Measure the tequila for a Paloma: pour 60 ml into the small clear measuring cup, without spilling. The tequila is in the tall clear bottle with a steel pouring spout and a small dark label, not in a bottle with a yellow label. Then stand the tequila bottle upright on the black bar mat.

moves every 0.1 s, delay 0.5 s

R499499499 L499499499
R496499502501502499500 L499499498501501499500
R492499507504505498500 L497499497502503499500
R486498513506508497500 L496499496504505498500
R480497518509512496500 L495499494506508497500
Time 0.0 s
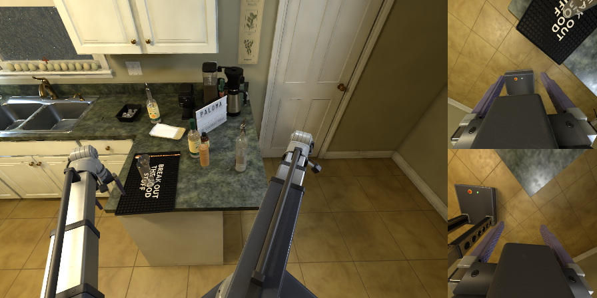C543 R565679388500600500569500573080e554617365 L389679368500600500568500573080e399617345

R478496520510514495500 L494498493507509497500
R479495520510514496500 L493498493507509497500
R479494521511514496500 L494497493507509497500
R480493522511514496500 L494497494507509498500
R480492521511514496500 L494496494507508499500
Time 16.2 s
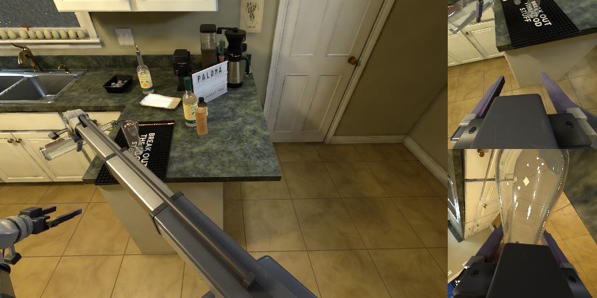C543 R321666439444578528553559439068e374617403 L367659346507567574600500491080e382617282

R501476499498499515500
R502471500502500516500
R503468501503502516500
R504467502503502517500
R505468502502502516500
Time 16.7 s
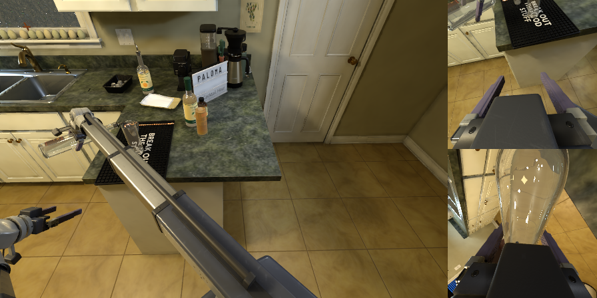C543 R321664438438575521548559435068e377617407 L367659346507567574600500491080e382617282

R506469504501503515500
R507472504501503513500
R505481502501502508500
hold
hold
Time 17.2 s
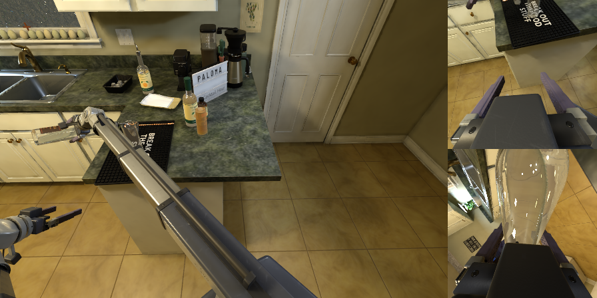C543 R321650439418552524527572436068e389617406 L367659346507567574600500491080e382617282

R501498498
hold
hold
hold
hold
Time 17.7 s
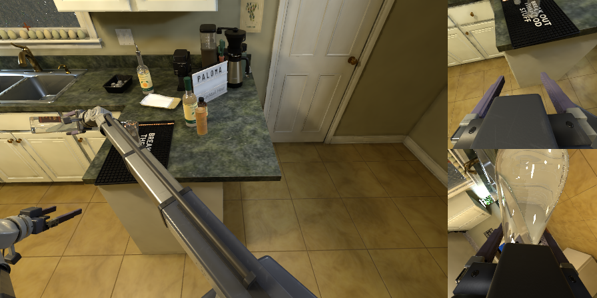C543 R323641441411538527513576436068e395617405 L367659346507567574600500491080e382617282

hold
hold
hold
hold
hold
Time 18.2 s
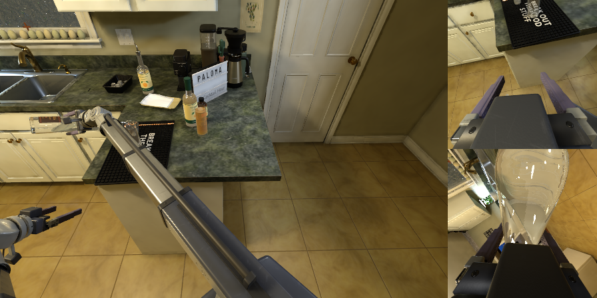C543 R323641441411538527513576436068e395617405 L367659346507567574600500491080e382617282

hold
hold
hold
hold
hold
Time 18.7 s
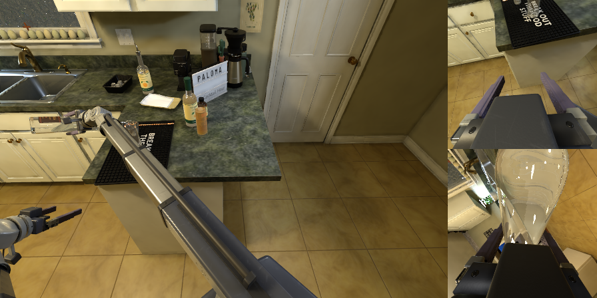C543 R323641441411538527513576436068e395617405 L367659346507567574600500491080e382617282

hold
hold
hold
hold
hold
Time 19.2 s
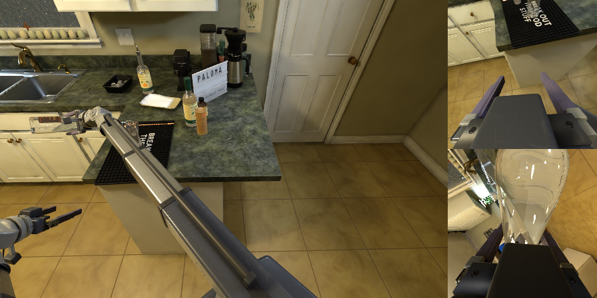C543 R323641441411538527513576436068e395617405 L367659346507567574600500491080e382617282

hold
hold
hold
hold
hold
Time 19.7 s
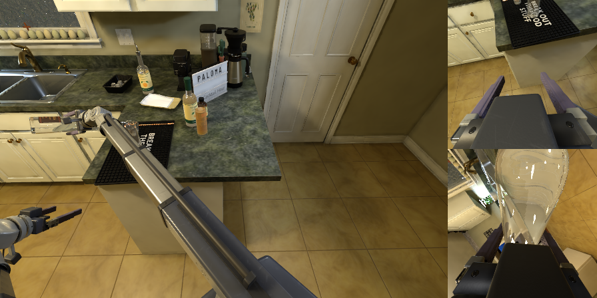C543 R323641441411538527513576436068e395617405 L367659346507567574600500491080e382617282

hold
hold
hold
hold
hold
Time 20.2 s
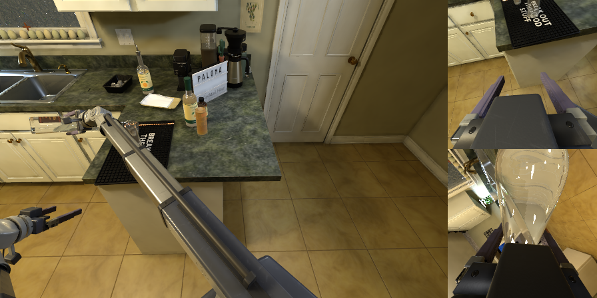C543 R323641441411538527513576436068e395617405 L367659346507567574600500491080e382617282

hold
hold
hold
hold
hold
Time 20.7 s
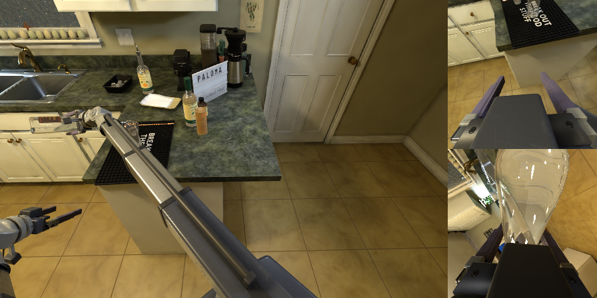C543 R323641441411538527513576436068e395617405 L367659346507567574600500491080e382617282

hold
hold
hold
hold
hold
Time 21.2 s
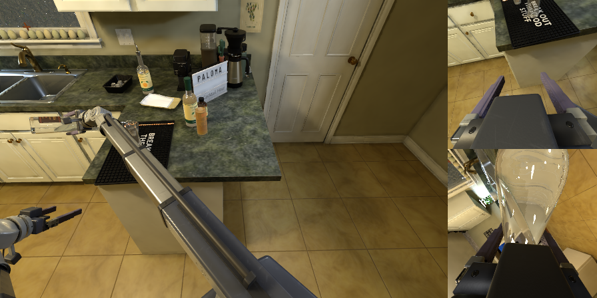C543 R323641441411538527513576436068e395617405 L367659346507567574600500491080e382617282

hold
R501499499501500498500
R500504498501499495500
R498511496500499492500
R497518494500498488500
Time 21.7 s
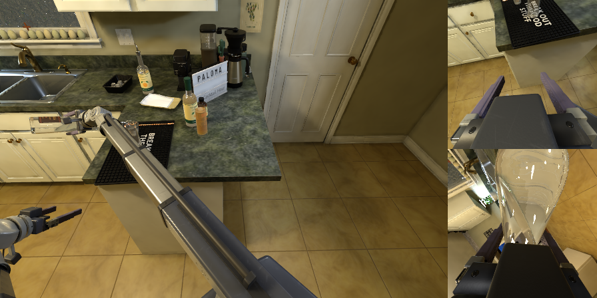C543 R323641441411538527513576436068e395617405 L367659346507567574600500491080e382617282

R497524494499497485500
R498526495498498483500
R499527496498498482500
R501526496498498482500
R502524497498499482500
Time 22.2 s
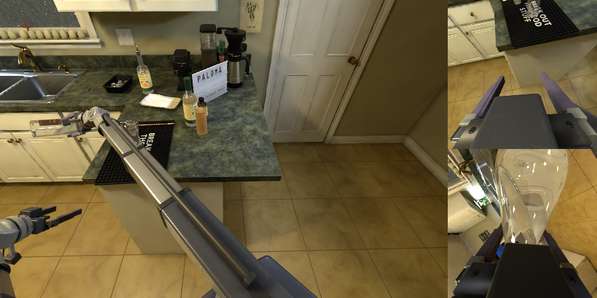C543 R322645440414544526519575436068e394617405 L367659346507567574600500491080e382617282

R503520498499500484500
R503515499501500486500
R503506500503500490500
R502498499504500496500
R503495499503500499500
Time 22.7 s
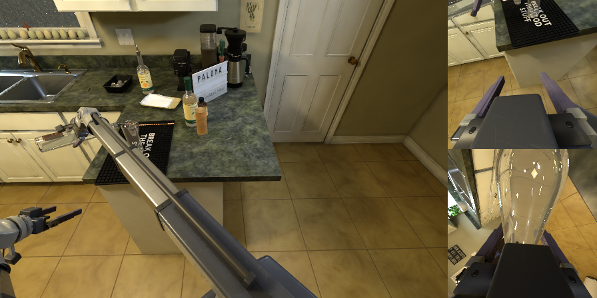C543 R321660438431569521543563435068e383617407 L367659346507567574600500491080e382617282

hold
R501496499
hold
hold
hold
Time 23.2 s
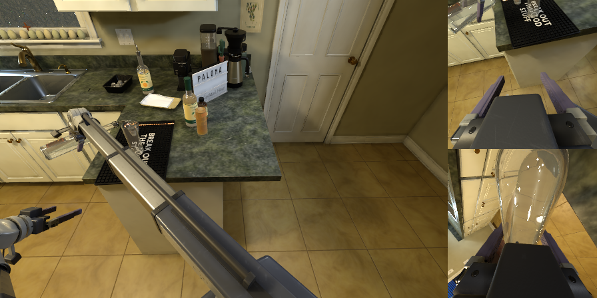C543 R321666438444579525553558438068e375617406 L367659346507567574600500491080e382617282

hold
hold
hold
hold
R506494496502498501500
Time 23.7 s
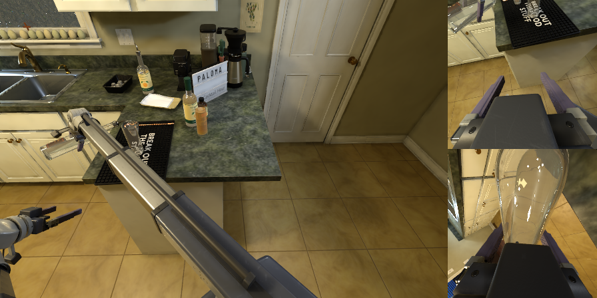C543 R321666439443578525553558438068e375617406 L367659346507567574600500491080e382617282

R512491494506495501500
R519487490510492502500
R522485487513490503500
R523484485514490502500
R521485485514489502500
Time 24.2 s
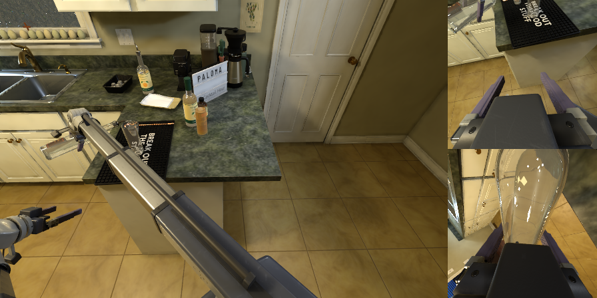C543 R322666439443578525553558438068e375617406 L367659346507567574600500491080e382617282

R520485484514489501500
R521486483514490501500
R521486482514490500500
R521486482514489500500
R522487482514489499500
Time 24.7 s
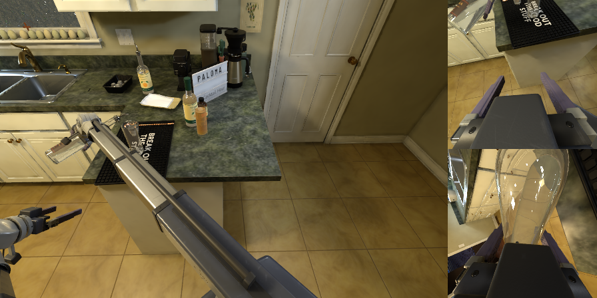C543 R331661433436570531559571462068e388617397 L367659346507567574600500491080e382617282

R522487482514490499500
R523487482514490499500
R524488482515490499500
R526488483514491498500
R527488484515491498500
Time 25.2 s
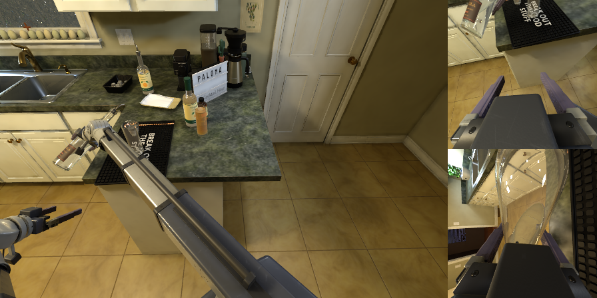C543 R342655424428560535563577496068e403617386 L367659346507567574600500491080e382617282

R529489485515491498500
R531489487515491497500
R533489488515492497500
R534490489515492497500
R535490491515492497500
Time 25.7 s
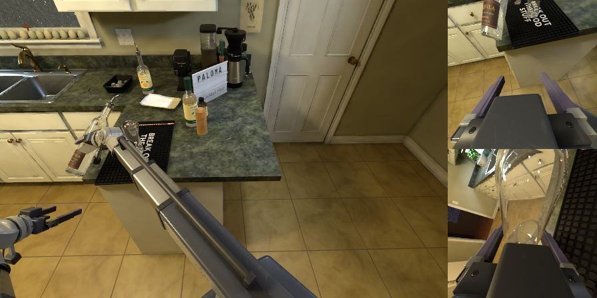C543 R354650416423552537563572529068e418617375 L367659346507567574600500491080e382617282

R536491494515492496500
R537491497516493496500
R537491499516493496500
R537492502515493496500
R538492506515493495500
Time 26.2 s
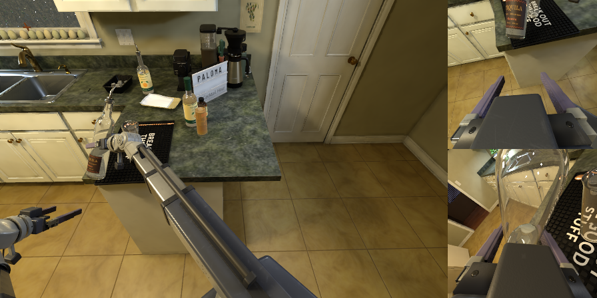C543 R371645410420545539560555558068e436617367 L367659346507567574600500491080e382617282

R537493511516493495500
R535494514516494494500
R530495515513494495500
R524495515511495496500
R518496513508496497500
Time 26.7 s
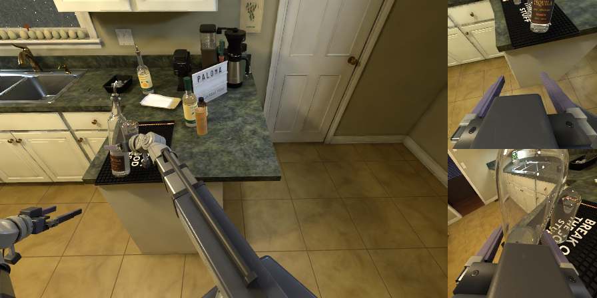C543 R391642410418540541554530579068e454617363 L367659346507567574600500491080e381617282

R513497510505497498500
R507498505
R502498501501500499500
hold
hold
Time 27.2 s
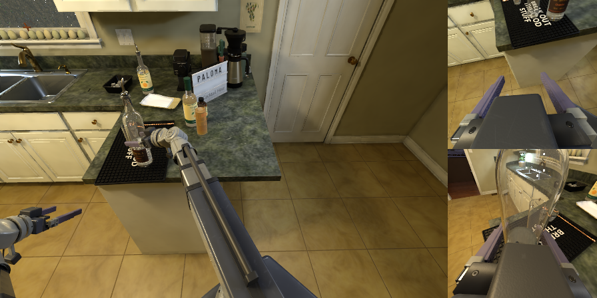C543 R407640418417536541546504589068e469617368 L367659346507567574600500491080e381617282

R501499498
R501503499e501505500 L500504499e500505500
R501511499e501513500 L500512499e500513500
R501517499e501520500 L500518499e500520500
R501518499e501520500 L501519499e500520500
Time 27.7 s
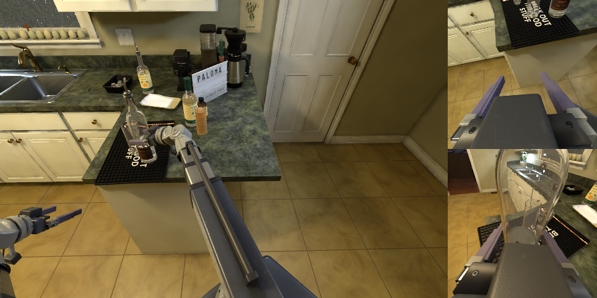C543 R409640420416536541544500590068e471617371 L367659346507567574600500491080e381617282

R500512499e500515500 L501513499e500515500
Re500507500 L500505499e500507500
Le499501500
R501499499 L500499500
hold
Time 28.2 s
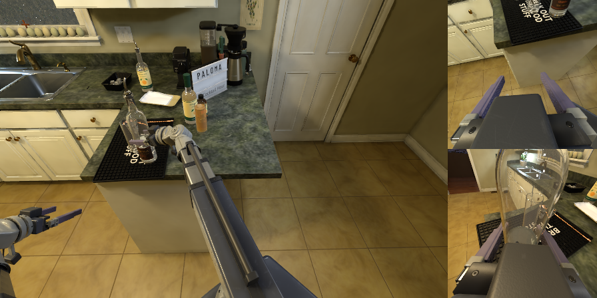C543 R409640420416536541544500590068e471616371 L367659346507567574600500491080e381616282

hold
R501500499500500500512
hold
hold
hold
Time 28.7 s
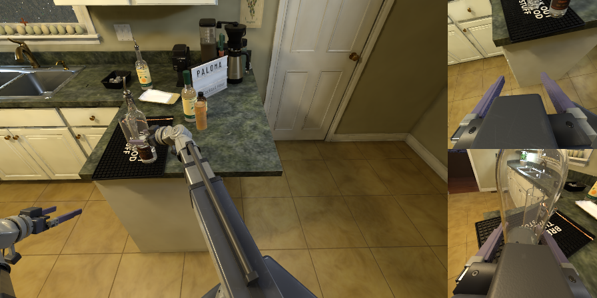C543 R409640420416536541544500590068e471617371 L367659346507567574600500491080e381617283

R502501498
R510500494
R520499490
R531499484
R539499481
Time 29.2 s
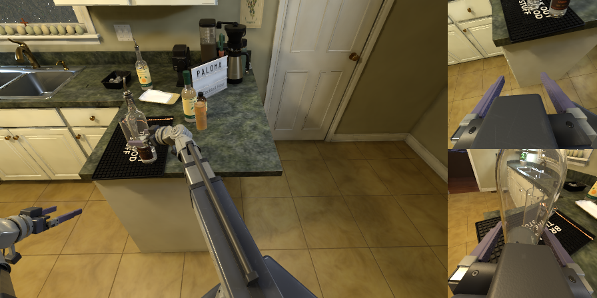C543 R409640420416536541544500590080e471617372 L367659346506567574600500491080e381617283

R542499479
R539499480
R530500485
R521500490
R510499495
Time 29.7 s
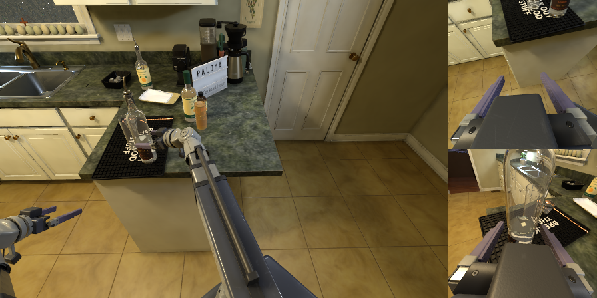C543 R419640415416536541544500590080e478617367 L367659346507567574600500491080e381617283

hold
hold
hold
hold
hold
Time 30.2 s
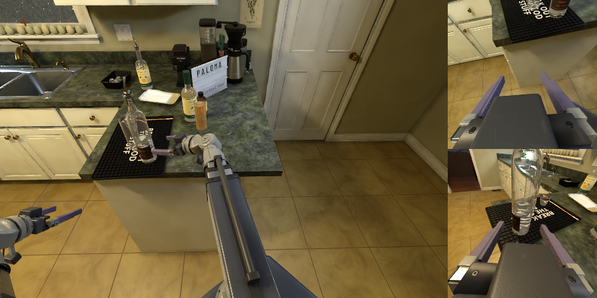C543 R436639407416536541544500590080e493617358 L367659346507567574600500491080e381617283

R500499500
hold
hold
R500499500
hold
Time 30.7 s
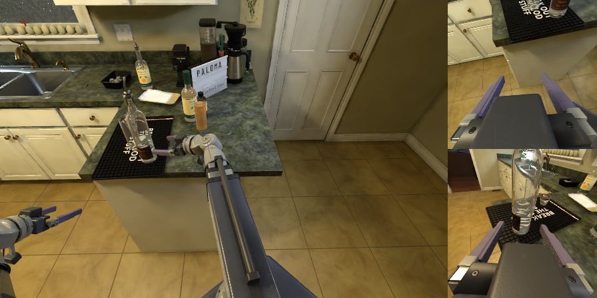C543 R436639407416536541544500590080e494617357 L367659346507567574600500491080e381617283

hold
hold
hold
hold
hold
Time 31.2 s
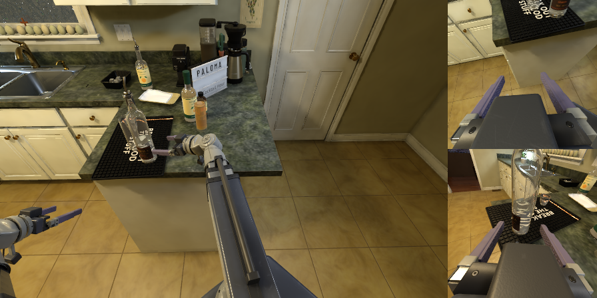C543 R436639407416536541544500590080e494617357 L367659346507567574600500491080e381617283

hold
hold
hold
hold
hold
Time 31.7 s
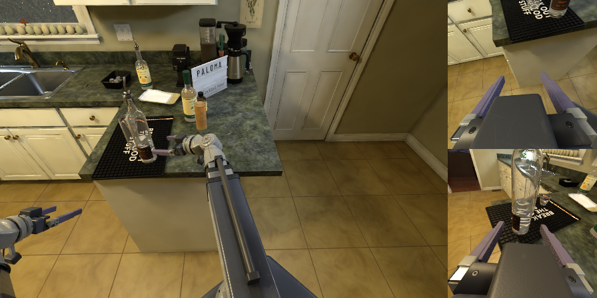C543 R436639407416536541544500590080e494617357 L367659346507567574600500491080e381617283

hold
hold
hold
hold
hold
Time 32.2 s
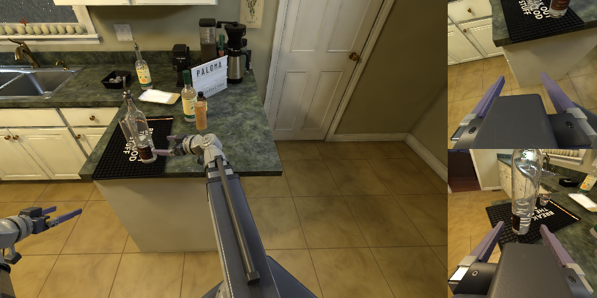C543 R436639407416536541544500590080e494617357 L367659346507567574600500491080e381617283

done
